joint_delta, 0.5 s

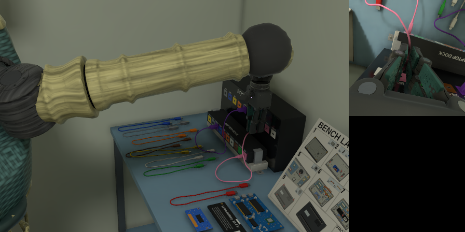R joints 112 53 47 86 106 66 -118, 808 -472 156, 0 0 -100, 61 79 0, 9. Torso joints 777. Base. Camera -471 -927 862, 76 47 -45, 53 -85 2

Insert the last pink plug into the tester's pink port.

R483487508455516504468491 B500500500
